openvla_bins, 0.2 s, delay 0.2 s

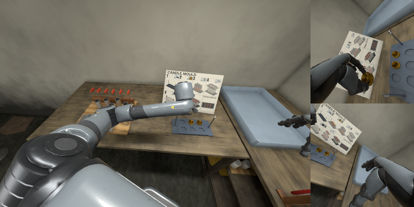R 504 121 375, 1 72 70, 32 -66 68, 96, tips 17 -13 122, 29 106 123, 6 107 125, -18 107 121. L 171 -3 637, -17 47 87, -73 53 -43, 14, tips 16 -24 124, 25 -64 125, 6 -45 64, -14 -43 56. Base. Head 27 45. Camera 647, 0 -71 -70

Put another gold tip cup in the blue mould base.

128 128 128 128 128 128 255 128 128 128 128 128 128 128 128 128 128 128 128 134 156 152 128 130 129 0 128 128 128 128 128 128 128 128 128 128 128 128 128 128 128 128 128
